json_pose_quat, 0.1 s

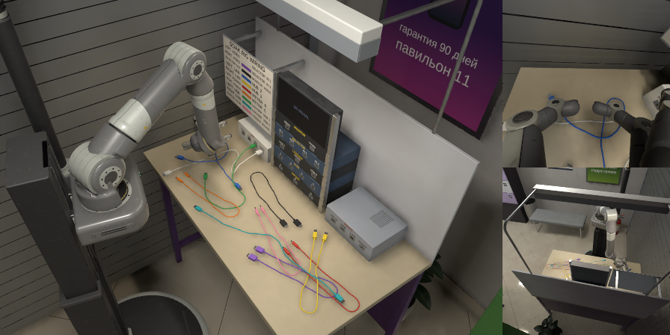R 448 465 109, 1 79 -61, 99 8 11, 20, tips 0 -23 158, 30 125 157, 0 20 160, -30 125 157. Camera 146 -994 1338, 25 68 -69, 94 -35 0
{"arm": {"position": [0.448, 0.465, 0.109], "rotation": [0.288, -0.591, -0.675, -0.334], "gripper": 0.020, "thumb": [0.000, -0.023, 0.158], "index": [0.030, 0.125, 0.157], "middle": [0.000, 0.020, 0.160], "ring": [-0.030, 0.125, 0.157]}}

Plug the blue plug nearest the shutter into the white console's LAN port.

{"arm": {"position": [0.429, 0.471, 0.104], "rotation": [0.302, -0.540, -0.725, -0.302], "gripper": 0.019, "index": [0.030, 0.124, 0.157], "middle": [0.000, 0.021, 0.160]}}
